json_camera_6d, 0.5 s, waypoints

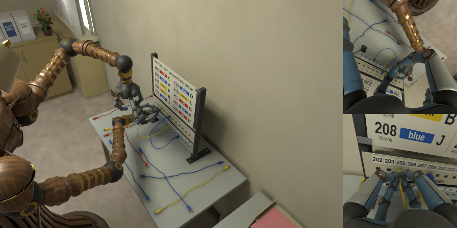R -105 -28 1659, 85 -30 44, 40 90 -15, 2, tips 0 -10 177, 11 -1 179, -1 11 178, -11 -1 178. L -234 -30 1332, -2 76 65, -91 26 -33, 21, tips 0 20 163, 146 0 158, 0 -20 163, -146 0 157. Base. Camera 2049, 2 -76 -65
{"right": {"position": [-0.105, -0.028, 1.659], "rotation": [0.350, -0.300, -0.887, 0.400, 0.905, -0.148], "gripper": 0.002, "thumb": [0.000, -0.010, 0.177], "index": [0.011, -0.001, 0.179], "middle": [-0.001, 0.011, 0.178], "ring": [-0.011, -0.001, 0.178]}, "left": {"position": [-0.234, -0.030, 1.332], "rotation": [0.420, 0.595, -0.686, -0.908, 0.261, -0.329], "gripper": 0.021, "thumb": [0.000, 0.020, 0.163], "index": [0.146, 0.000, 0.158], "middle": [0.000, -0.020, 0.163], "ring": [-0.146, 0.000, 0.157]}, "base": [0.000, 0.000, 0.000]}

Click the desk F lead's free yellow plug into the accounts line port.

{"right": {"position": [-0.105, -0.027, 1.659], "rotation": [0.351, -0.299, -0.887, 0.400, 0.905, -0.146], "gripper": 0.021, "thumb": [0.000, -0.023, 0.178], "index": [0.022, 0.000, 0.178], "middle": [0.000, 0.023, 0.178], "ring": [-0.023, 0.000, 0.179]}, "left": {"position": [-0.234, -0.030, 1.333], "rotation": [0.420, 0.595, -0.686, -0.908, 0.261, -0.329], "gripper": 0.021, "thumb": [0.000, 0.021, 0.163], "index": [0.146, 0.000, 0.158], "middle": [0.000, -0.020, 0.163], "ring": [-0.147, 0.000, 0.158]}, "base": [0.000, 0.000, 0.000]}
